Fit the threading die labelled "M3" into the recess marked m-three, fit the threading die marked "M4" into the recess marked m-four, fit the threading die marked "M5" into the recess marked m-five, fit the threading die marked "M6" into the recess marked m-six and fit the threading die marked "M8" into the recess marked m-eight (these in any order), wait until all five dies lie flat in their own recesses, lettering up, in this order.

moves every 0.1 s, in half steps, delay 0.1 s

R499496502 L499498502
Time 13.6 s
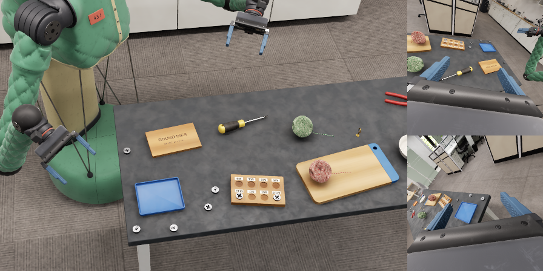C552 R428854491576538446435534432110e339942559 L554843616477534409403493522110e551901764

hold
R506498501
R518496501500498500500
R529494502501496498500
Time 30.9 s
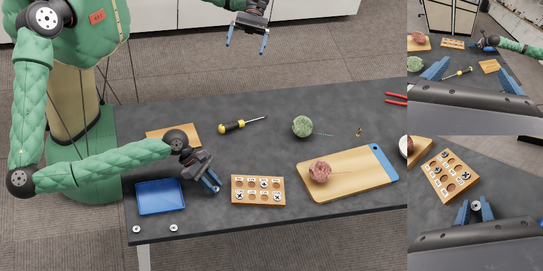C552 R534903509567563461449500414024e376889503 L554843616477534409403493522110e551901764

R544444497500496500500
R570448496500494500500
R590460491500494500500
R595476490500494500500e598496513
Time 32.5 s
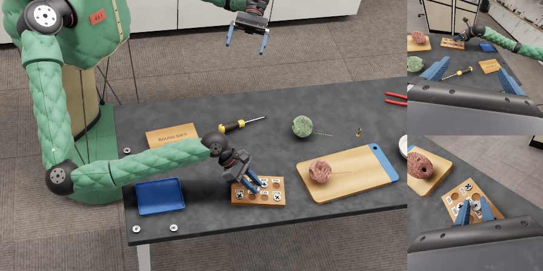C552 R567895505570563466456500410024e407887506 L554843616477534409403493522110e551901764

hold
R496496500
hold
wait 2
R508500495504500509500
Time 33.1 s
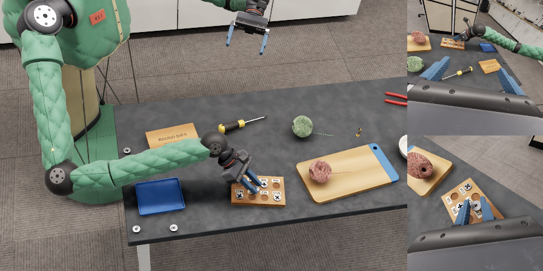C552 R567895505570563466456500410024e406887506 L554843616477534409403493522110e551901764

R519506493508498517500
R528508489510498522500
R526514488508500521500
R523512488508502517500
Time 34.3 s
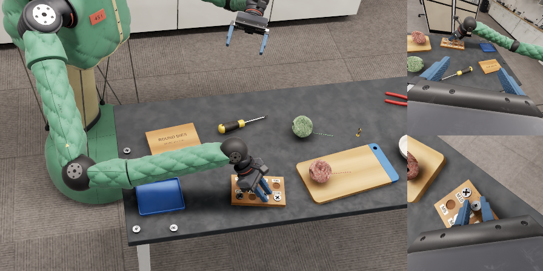C552 R576901501559576471457499410024e419883509 L554843616477534409403493522110e551901764

R493500500488500477500
R496500502493500484500
hold
hold
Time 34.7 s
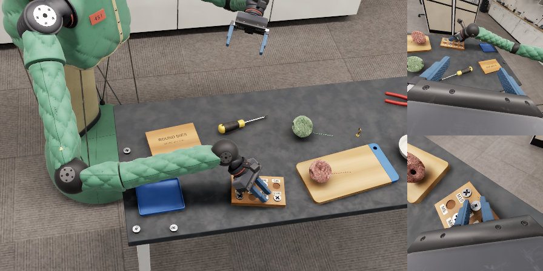C552 R575901501569564466456500410024e413888509 L554843616477534409403493522110e551901764

R497500501502500501515
R497500501502500501507
hold
hold
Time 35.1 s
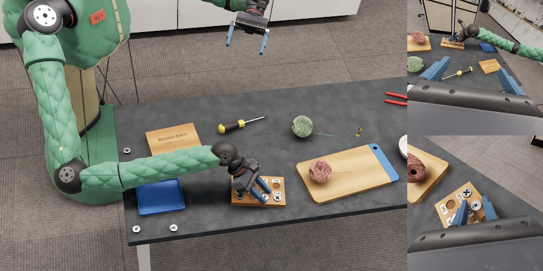C552 R575901501569564467456500410031e413888509 L554843616477534409403493522110e551901764

hold
R497492501
R494484499500502500509
R476470493498504499500
R454460484498506499500
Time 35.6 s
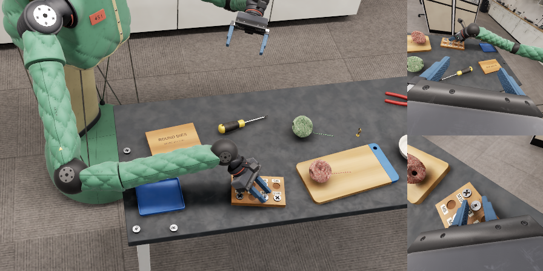C552 R575899501569564466456500410031e413888509 L554843616477534409403493522110e551901764

R426456471500510500500
R410462466500512500500e436484475
R399472462500512500500e424484475
R399480462500512500500e419486479
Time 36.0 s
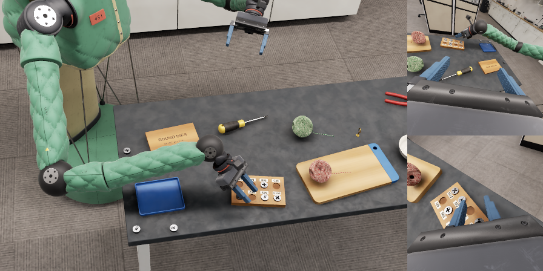C552 R559892495567563461449499414040e402885504 L554843616477534409403493522110e551901764

R396484460500512500500
R396490460500512500500
R396492460500512500500
R395496462500512500500
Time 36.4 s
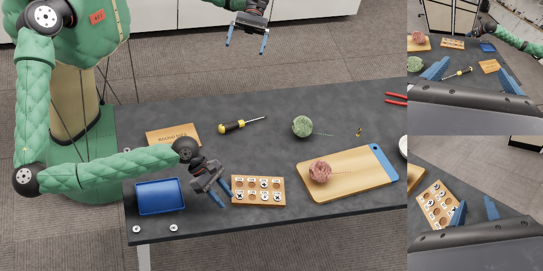C552 R538889487563563455442500418040e383881500 L554843616477534409403493522110e551901764

R395498462500512500500
R397502461498512499500
R401506463498512499500e413470496
R406510466500512500500
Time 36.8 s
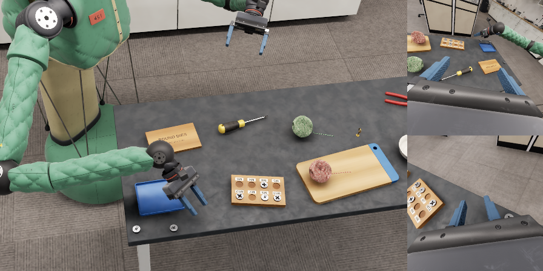C552 R517890479560563450436500423040e362877499 L554843616477534409403493522110e551901764

R417512471500510500500
R434516478500508500500
R454518484500506500500
R473516491500504500500
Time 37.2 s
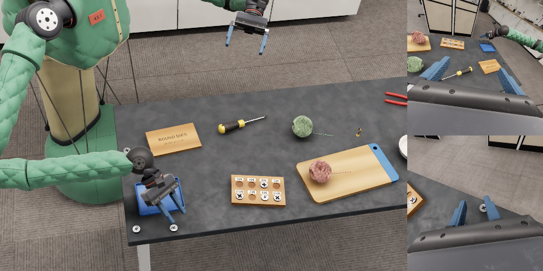C552 R501893474556562446431500428040e346870499 L554843616477534409403493522110e551901764

R488512497
R495504501500502500500
hold
hold
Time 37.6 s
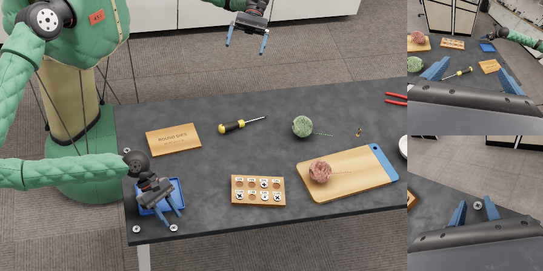C552 R499896473555563445430500429040e342869500 L554843616477534409403493522110e551901764

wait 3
R502496504
R504496505
hold
hold
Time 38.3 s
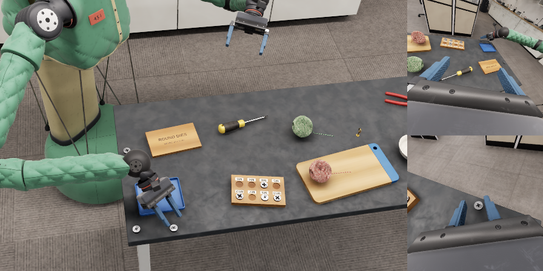C552 R499896473555563445429500429040e342870500 L554843616477534409403493522110e551901764

hold
R501504498500500500497
R504516493
R507528492
R506534494
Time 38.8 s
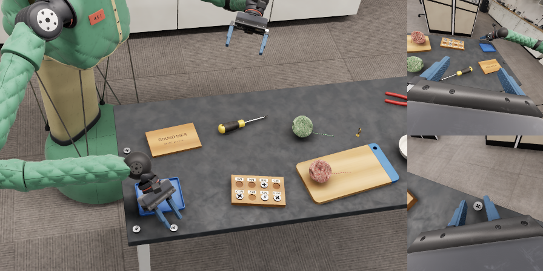C552 R500898472555563445429500429037e343870500 L554843616477534409403493522110e551901764

R504526498
R500514500
hold
hold
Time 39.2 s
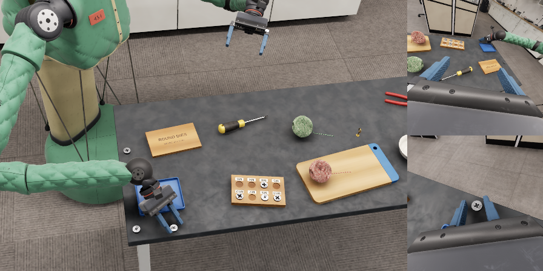C552 R501904471555563445429500429037e344873500 L554843616477534409403493522110e551901764

R498496503498500499463
hold
R499496502
hold
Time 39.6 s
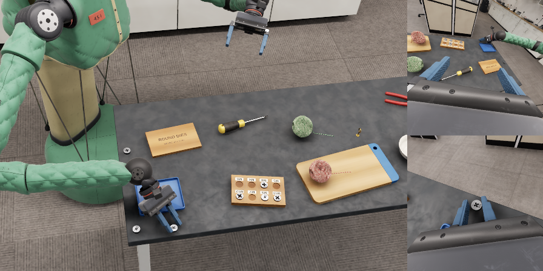C552 R500904471556562445429500429024e343873501 L554843616477534409403493522110e551901764

R501494503
R501490503
R504482505500498500500
R515468514500496500500
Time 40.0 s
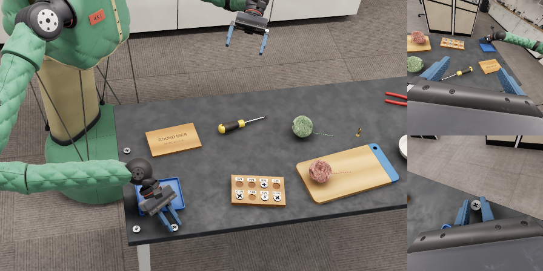C552 R501903471556562445430500429024e344873501 L554843616477534409403493522110e551901764

R534456525500492500500e542504493
R559454538499490502500e564514492
R576458549500488500500
R585468556500488500500
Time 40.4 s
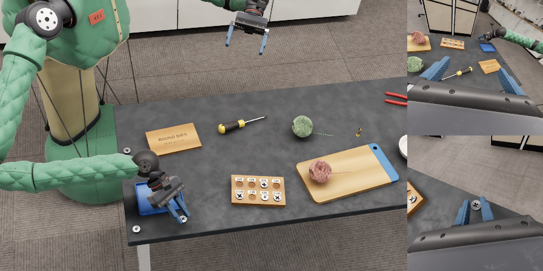C552 R510896476558563448434500425024e350873499 L554843616477534409403493522110e551901764

R588474556500488500500
R591480558500486500500
R590484560498486499500
R590488560498486499500e597524510
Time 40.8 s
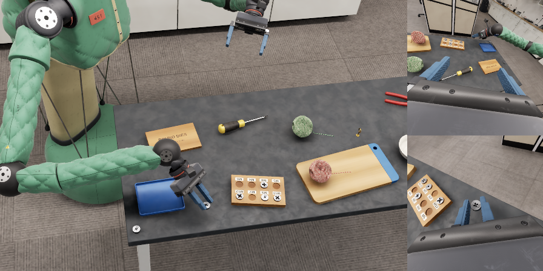C552 R526892486562563453440500420024e368879499 L554843616477534409403493522110e551901764

R588490559500488500500e599518511
R589492557500486500500
R588496556501488498500
R589496557501486498500
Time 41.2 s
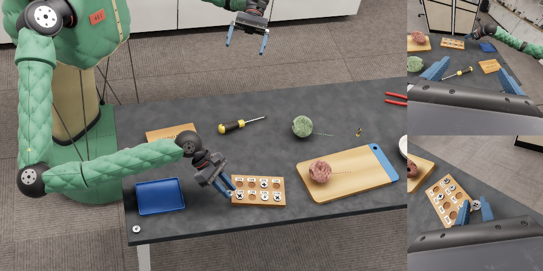C552 R544890497566563459448499415024e386883501 L554843616477534409403493522110e551901764

R587500557500488500500
R587502557498488499500
R580504553498488499500e585508526
R569506544500488500500
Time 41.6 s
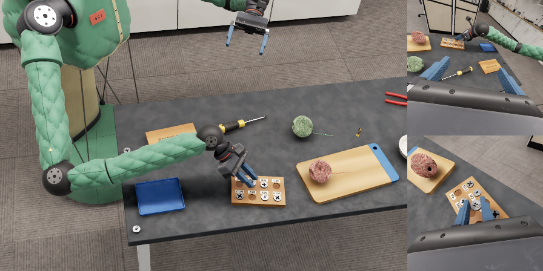C552 R566891510570563466456500410024e404887506 L554843616477534409403493522110e551901764

R557504537501490498500
R538510526
R523510516500496500500
R511506509
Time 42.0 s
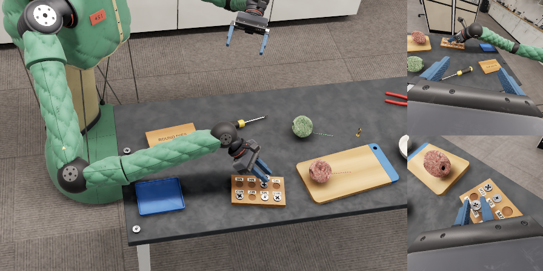C552 R577894516572562470462500408024e416888509 L554843616477534409403493522110e551901764

R502502504
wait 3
R498496499
hold
R495496497
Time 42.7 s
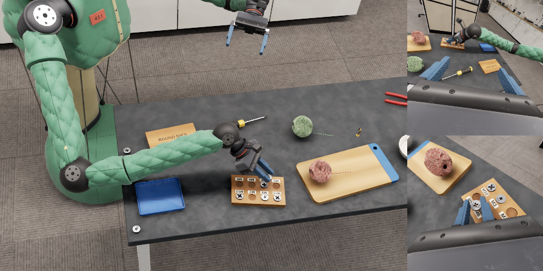C552 R578895517572563471463500407024e417888510 L554843616477534409403493522110e551901764

R493498496
R495498497
hold
hold
R507500497503500507500
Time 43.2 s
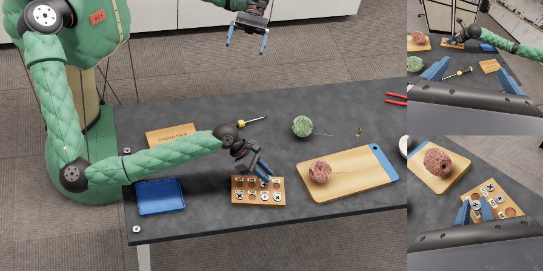C552 R578895517572563471463500407024e417888510 L554843616477534409403493522110e551901764

R518504494507500516500
R527508491510500522500
R528512489510500522500
R522512490506500518500
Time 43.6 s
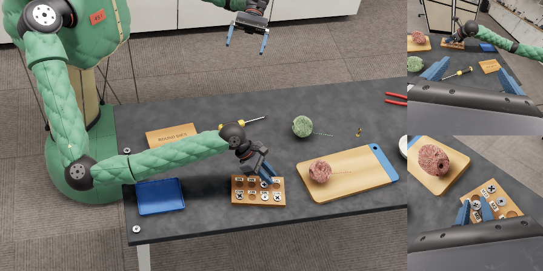C552 R581896515566570474463500407024e423885511 L554843616477534409403493522110e551901764

R516514493504500512500
R510510495
R505508496
R503504499
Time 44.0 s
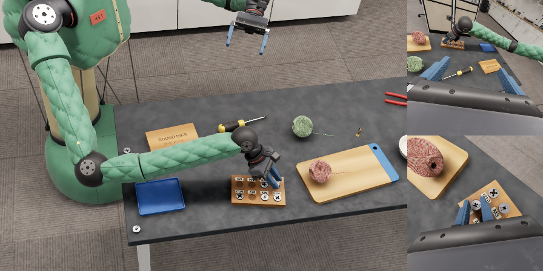C552 R585900513559577476463500407024e430883513 L554843616477534409403493522110e551901764

R504502498499500497500
R501500498496500488500
R498500499492500479500
R493498500490500475500
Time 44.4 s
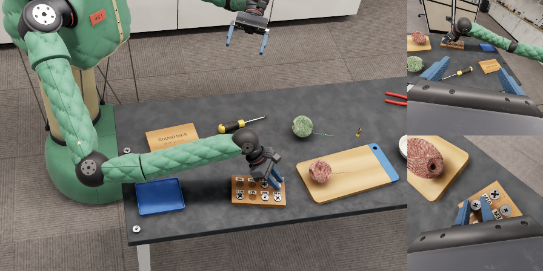C552 R587901513561575475463500407024e429884513 L554843616477534409403493522110e551901764

R493498500491500476500
R495498501495498485500
hold
hold
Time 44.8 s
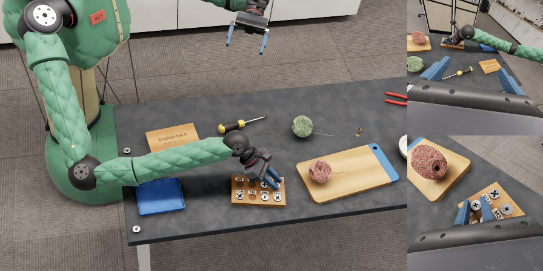C552 R586901513572563471463500407024e423889513 L554843616477534409403493522110e551901764

hold
hold
R497498501500500500515
R497498501500500500507
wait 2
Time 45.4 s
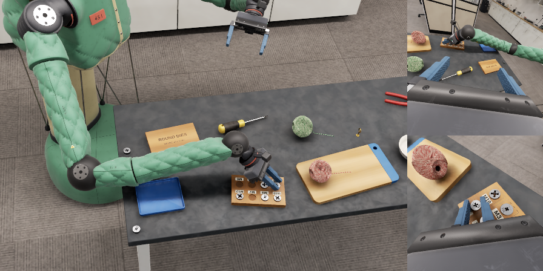C552 R586901513572563472463500407032e423889513 L554843616477534409403493522110e551901764

R497494498500502500500
R495488497
R483478494500504500509
R460466485500506500500
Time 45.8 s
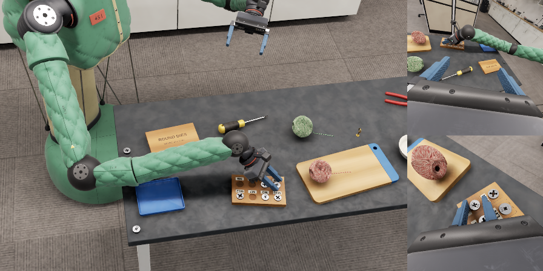C552 R586900513572564471462500407031e423889513 L554843616477534409403493522110e551901764

R432462473500510500500
R410464464500512500500e436488470
R397474461500512500500e424488470
R391478457500514500500e416492472
